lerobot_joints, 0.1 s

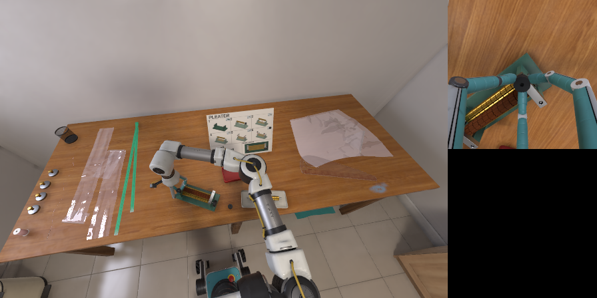R joints 105 3 -93 71 -83 90 -103, 544 154 897, 0 0 -100, 99 -15 0, 19, tips 0 -16 198, 13 8 198, -14 8 198. Torso joints 250. Camera 165 -18 1763, 56 -12 -82, -20 -98 0
{"j1.pos": 104.9, "j2.pos": 2.5, "j3.pos": -92.7, "j4.pos": 71.3, "j5.pos": -82.6, "j6.pos": 90.4, "j7.pos": -102.9, "grip.pos": 11, "thumb_x.pos": 0.0, "thumb_y.pos": -16.5, "thumb_z.pos": 198.0, "index_x.pos": 12.9, "index_y.pos": 8.5, "index_z.pos": 198.4, "middle_x.pos": -13.5, "middle_y.pos": 8.0, "middle_z.pos": 198.2, "t1.pos": 249.6}

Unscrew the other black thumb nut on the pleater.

{"j1.pos": 104.4, "j2.pos": 2.6, "j3.pos": -91.9, "j4.pos": 71.5, "j5.pos": -83.3, "j6.pos": 90.9, "j7.pos": -138.2, "grip.pos": 12, "thumb_x.pos": 0.0, "thumb_y.pos": 8.2, "thumb_z.pos": 188.6, "index_x.pos": -15.1, "index_y.pos": -15.5, "index_z.pos": 182.3, "middle_x.pos": 16.6, "middle_y.pos": -10.4, "middle_z.pos": 183.2, "t1.pos": 250.0}
